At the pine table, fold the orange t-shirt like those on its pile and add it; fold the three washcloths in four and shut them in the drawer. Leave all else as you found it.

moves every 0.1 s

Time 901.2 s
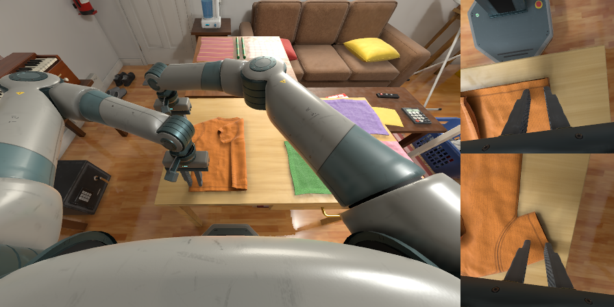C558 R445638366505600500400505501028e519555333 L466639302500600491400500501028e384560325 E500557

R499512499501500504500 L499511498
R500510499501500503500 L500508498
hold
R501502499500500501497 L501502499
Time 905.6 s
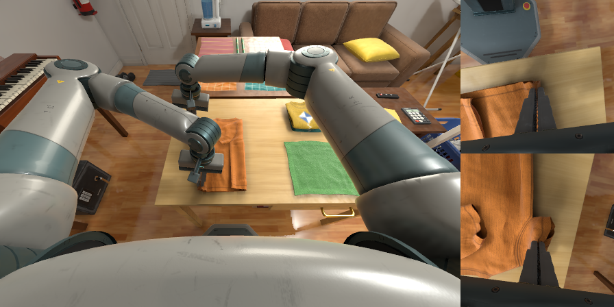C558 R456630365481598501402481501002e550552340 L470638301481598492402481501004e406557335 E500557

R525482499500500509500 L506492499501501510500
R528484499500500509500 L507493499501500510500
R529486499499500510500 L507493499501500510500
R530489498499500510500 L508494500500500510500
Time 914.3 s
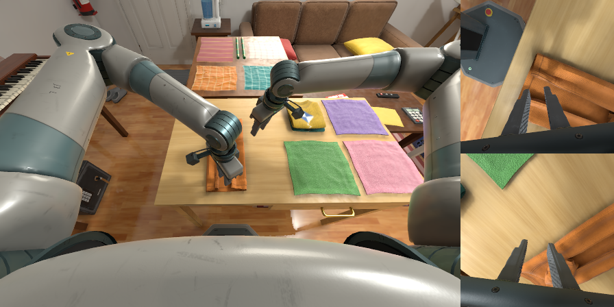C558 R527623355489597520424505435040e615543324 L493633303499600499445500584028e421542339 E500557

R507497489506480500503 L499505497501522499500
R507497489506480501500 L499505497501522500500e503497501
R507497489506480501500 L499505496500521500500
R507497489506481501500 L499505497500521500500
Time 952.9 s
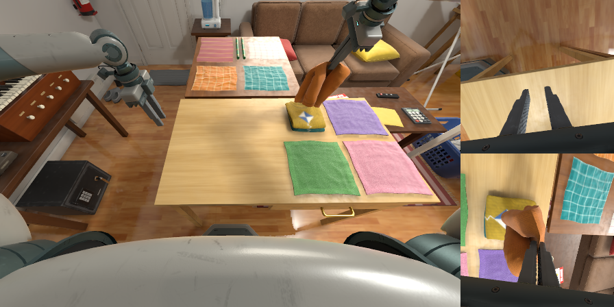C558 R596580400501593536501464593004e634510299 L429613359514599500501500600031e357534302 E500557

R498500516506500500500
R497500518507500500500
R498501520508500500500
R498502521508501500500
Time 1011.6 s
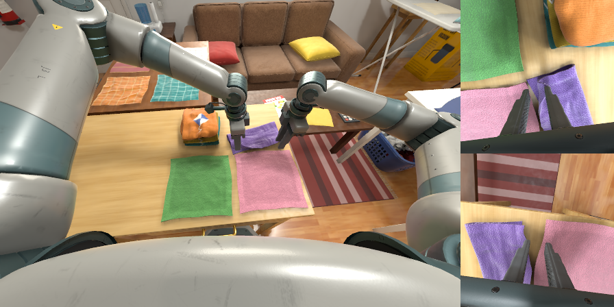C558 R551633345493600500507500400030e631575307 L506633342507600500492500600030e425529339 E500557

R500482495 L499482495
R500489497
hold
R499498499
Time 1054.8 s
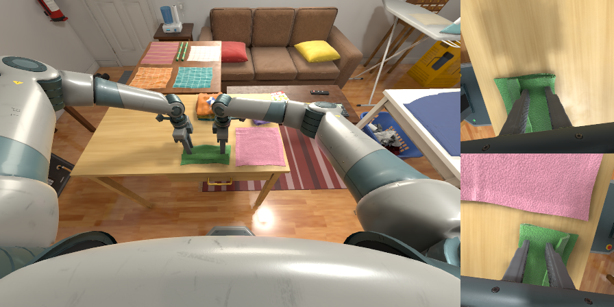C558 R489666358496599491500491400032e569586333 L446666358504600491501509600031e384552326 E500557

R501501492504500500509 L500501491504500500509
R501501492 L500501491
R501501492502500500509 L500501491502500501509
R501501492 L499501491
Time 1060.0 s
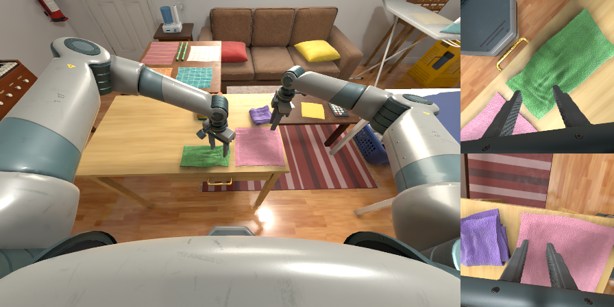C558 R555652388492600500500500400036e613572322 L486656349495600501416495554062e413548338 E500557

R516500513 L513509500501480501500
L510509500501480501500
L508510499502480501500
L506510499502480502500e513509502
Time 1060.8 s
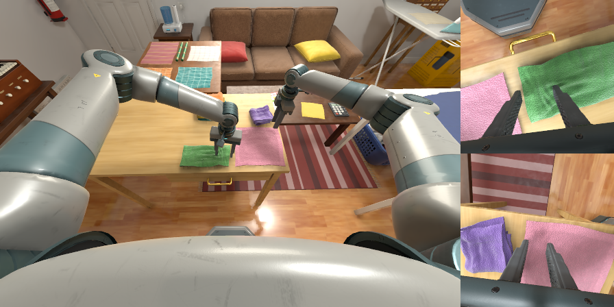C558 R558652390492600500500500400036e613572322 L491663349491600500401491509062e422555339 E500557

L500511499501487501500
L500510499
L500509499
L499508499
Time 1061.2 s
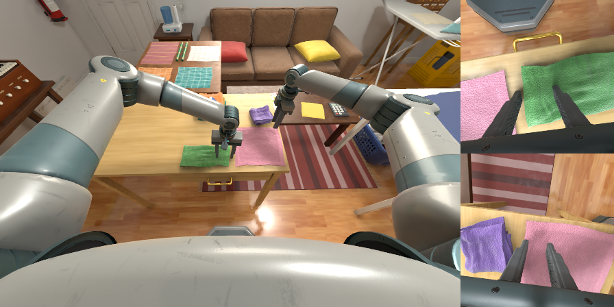C558 R558652390492600500500500400036e613572322 L491667349490599500401490500062e423558339 E500557

L499505499
L499502499500500499494
L498501499500500500500
L497501499500500501492
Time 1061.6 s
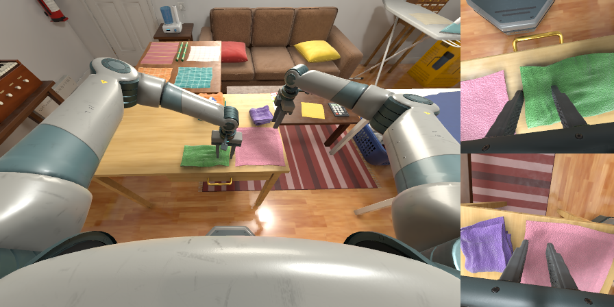C558 R558652390492600500500500400036e613572322 L491668349490600500400490500056e423559339 E500557

L496501499500500502500
L496501499500500502492
L494501499500500502500
R499499499 L495501499500500502494
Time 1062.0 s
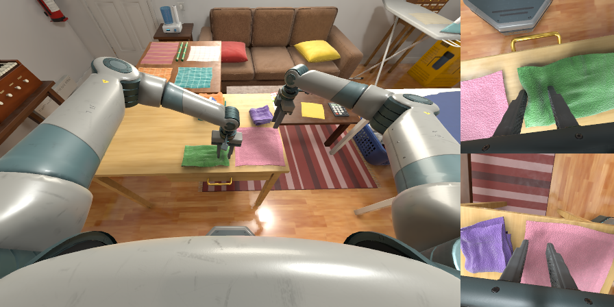C558 R558652390492600500500500400036e613572322 L490668349488599500401488500037e424559339 E500557

L494501499500500503500
L495501499500500503494
L494501499500500504500
L495501499500500505494
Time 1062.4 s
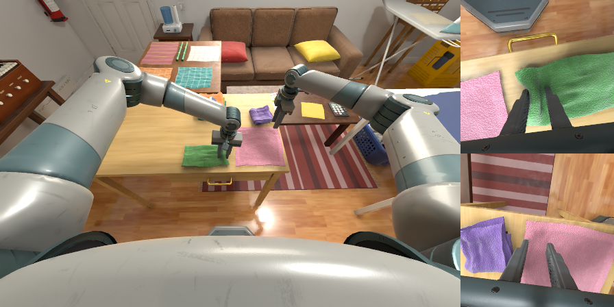C558 R558652390492600500500500400036e613572322 L488668349484599500401484500025e426559339 E500557

L494501499500500506500
L494501499500500506493
L493501499500500507500
L494501499500500506493
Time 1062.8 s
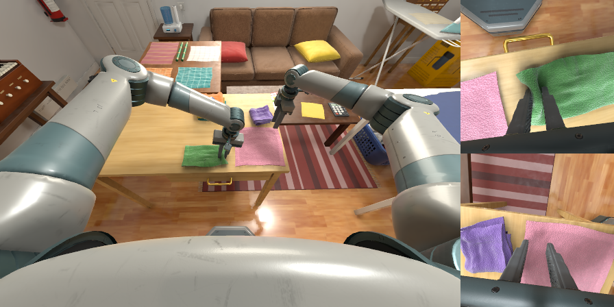C558 R558652390492600500500500400036e612572322 L487667349477597500403477500014e429558340 E500557

L494501499500500505500
L494501499500500502493
L495501499500500501493
L497501499500500500495
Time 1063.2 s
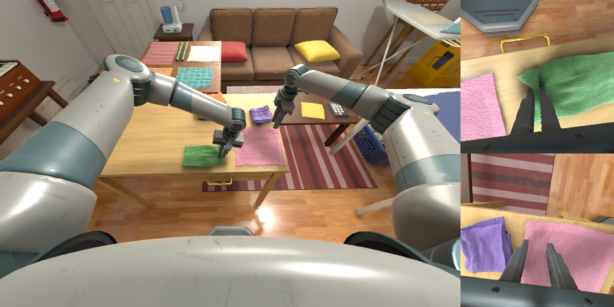C558 R558652390492600500500500400036e612572322 L486667349474597500403474500011e431558340 E500557

L497502499500500500495
L497501499500500500495
L497501499500500500495
hold
L498502499
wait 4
R498499499
hold
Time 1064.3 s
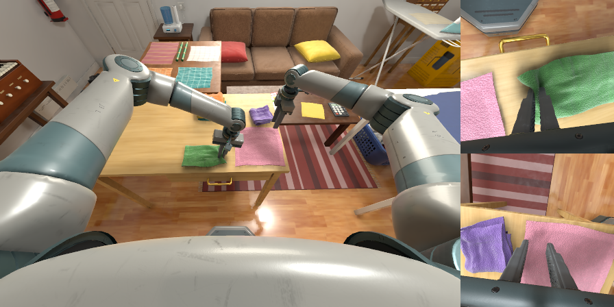C558 R558652390492600500500500400036e613572322 L486667349474597500403474500009e431558340 E500557

hold
hold
L497499499500500497500e495497500
L496496499500500495500e485496499
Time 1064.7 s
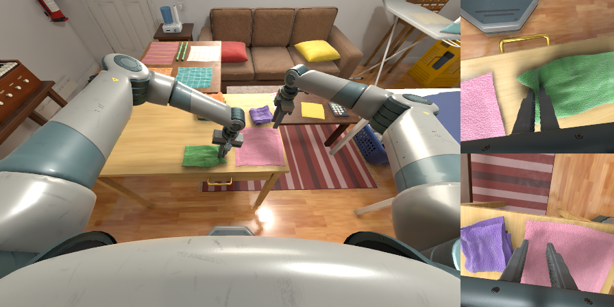C558 R558652390492600500500500400036e612572322 L486667349475597500403475500009e430558340 E500557

L495493499500500492500e476495498
L494490498500500491500e472496497
R499498499 L494488499500500490500e469494496
R499498499 L494487499500500489500
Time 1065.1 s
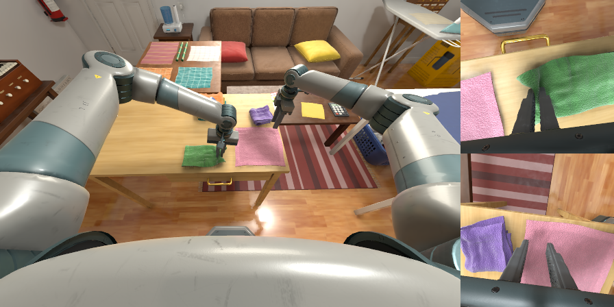C558 R558652390492600500500500400036e613572322 L484664349486599500401486500009e422556339 E500557

L492487499500500489500
L490487499500500488500
L489486499500500487500
L488486499500500487500
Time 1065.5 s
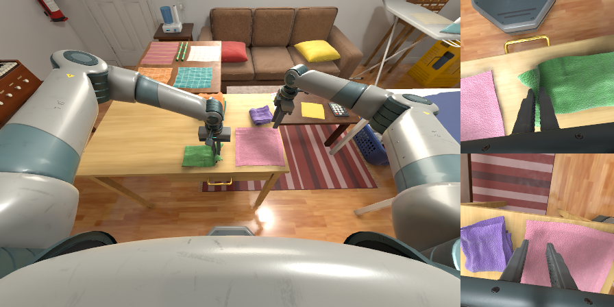C558 R558652390492600500500500400036e613572322 L481660349500600500400500500009e408554336 E500557

L486487499500500487500
L485488499500500487500
L484488499500500486500
L482489499500500486500
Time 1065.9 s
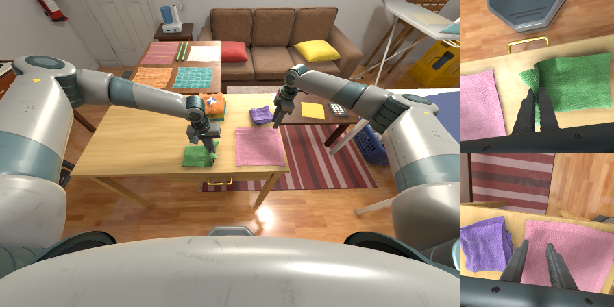C558 R558652390492600500500500400036e613572322 L476656349515599500401515501008e393554330 E500557

L481490499500500485500
L482491499500500486500e459505475
L487494499500499490500e474503483
hold
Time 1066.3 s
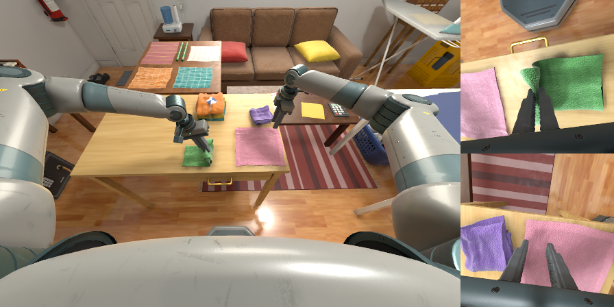C558 R558652390492600500500500400036e613572322 L471653349529596500404529500008e379555322 E500557

hold
hold
L494498499500500495500
L486496499500500490500
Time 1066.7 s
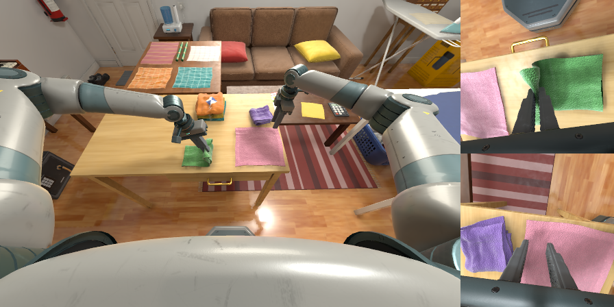C558 R558652390492600500500500400036e612572322 L470653349531595500405531500008e376555321 E500557

L481496499500500486500
L480497498500500485500
L481499498500500485500
L482501499500500485500
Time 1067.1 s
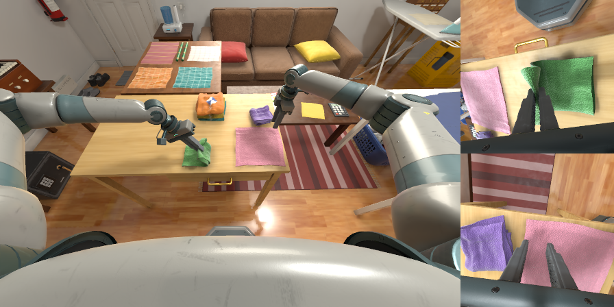C558 R558652390492600500500500400036e613572322 L464652349546589500411546500008e365559311 E500557

L483502500500500486500
L484503499500500486500
L486504499500500486500
L487506499500500487500
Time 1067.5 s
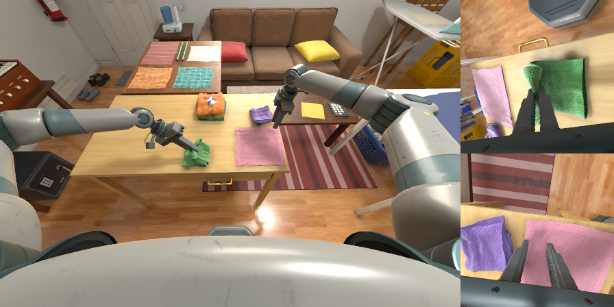C558 R558652390492600500500500400036e613572322 L458654349561579499421561500008e357565301 E500557

L488507500500500487500
L490507500501500488500
L491507499500499488500
L493507499500499488500
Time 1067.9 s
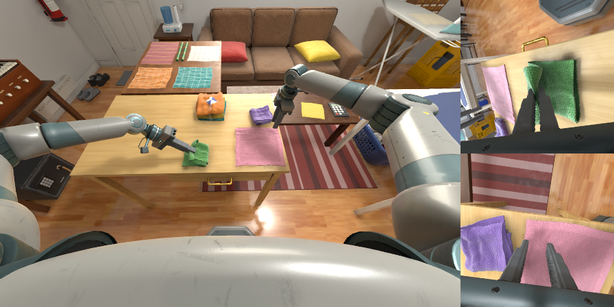C558 R558652390492600500500500400036e613572322 L454656349572569499431572500008e353572294 E500557

L494508499500500489500
L496508499501500490500
L497507499500500491500
L498506499500500492500
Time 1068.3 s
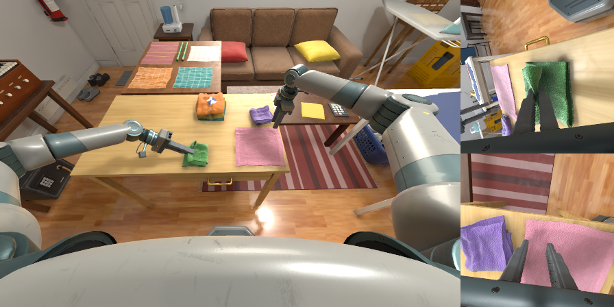C558 R558652390492600500500500400036e613572322 L452659349580561499439580500008e352579289 E500557

L499504499500500494500
hold
hold
hold
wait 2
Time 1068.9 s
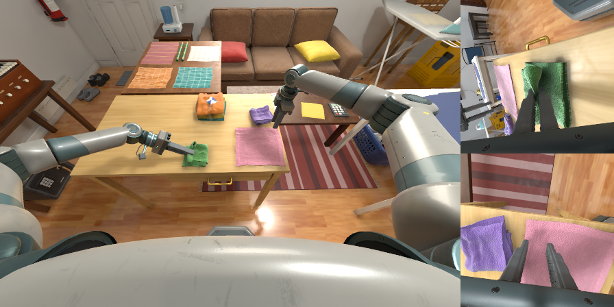C558 R558652390492600500500500400036e613572322 L452660349582557499443582500008e353583288 E500557

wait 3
L501498499500500500510
L502497499500500500509
L503495499500500500522e501496504
L503494499
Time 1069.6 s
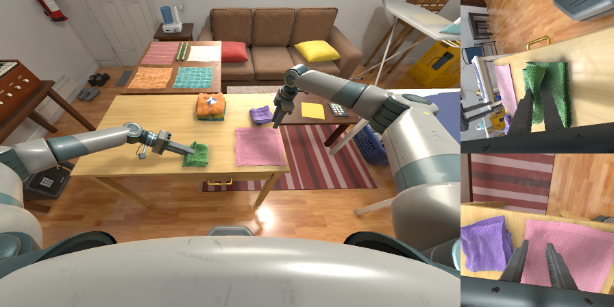C558 R558652390492600500500500400036e613572322 L452660349582558499442582500017e353582288 E500557

L502494499500500501500
L497497499500500505500
L491499499501500511500
L486502499500500515500
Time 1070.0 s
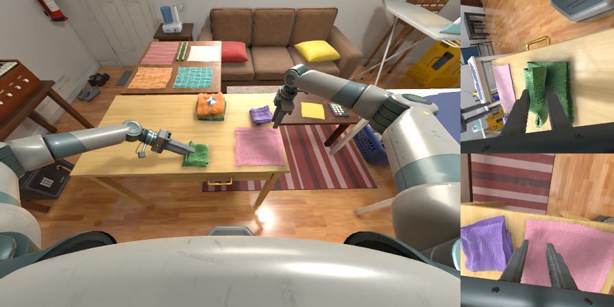C558 R558652390492600500500500400036e613572322 L452659349579562499438579500030e352579289 E500557

L484502499500500517500
L483502499500500517500
L483502499500500517500
L483503499500500517500
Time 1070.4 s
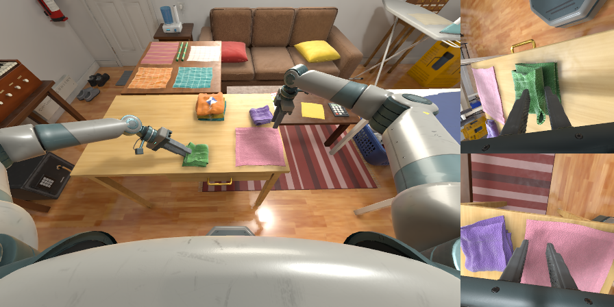C558 R558652390492600500500500400036e613572322 L446660349565576500424565500030e351570292 E500557

L483503499500500517500e505479514
L483502500500500517500e506478515
L483502500500500517500
L483502499500500517500
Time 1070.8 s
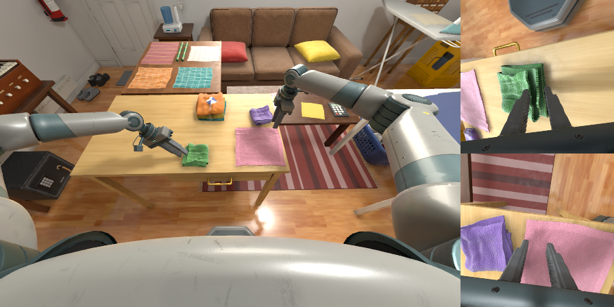C558 R558652390492600500500500400036e613572322 L440661349549587500413549500030e353563296 E500557

L483502499500500517500
L483502499500500517500
L484501500500501517500
L487496500500501516500
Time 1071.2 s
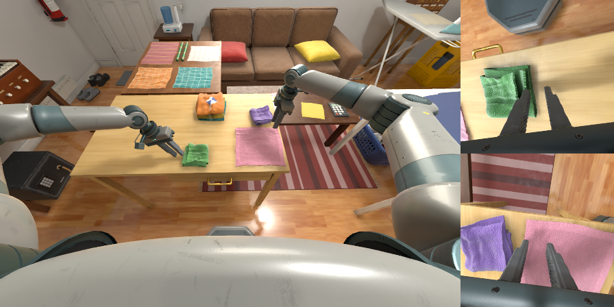C558 R558652390492600500500500400036e613572322 L434662349531595500405531500030e355559301 E500557

L491489499500500515500
L493482499500500515500
L494478498500500516500
L494478499500500516500e517479520
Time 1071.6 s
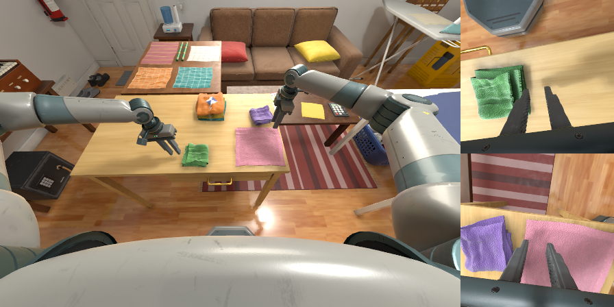C558 R558652390492600500500500400036e613572322 L431658349513599500401513500030e359554305 E500557

L495480499500500514500
L497486500500500510500
hold
hold
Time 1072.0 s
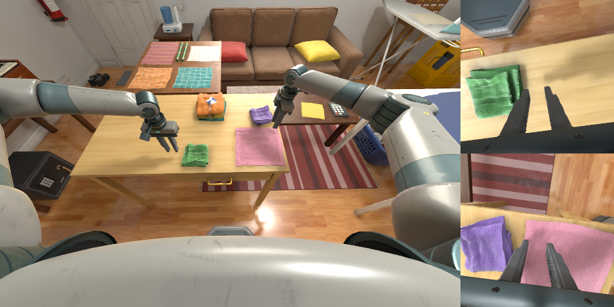C558 R558652390492600500500500400036e613572322 L430653349501600500400501500030e363549310 E500557

hold
hold
hold
L508498503500504500500
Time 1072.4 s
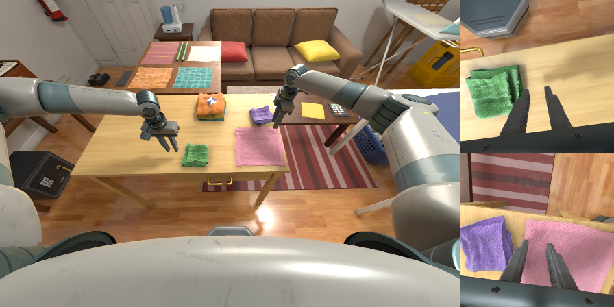C558 R558652390492600500500500400036e613572322 L430653349500600500400500500030e363549310 E500557

L517496507500507500500
L525494511501511500500
L529494512501512500500
L532493514501514499500
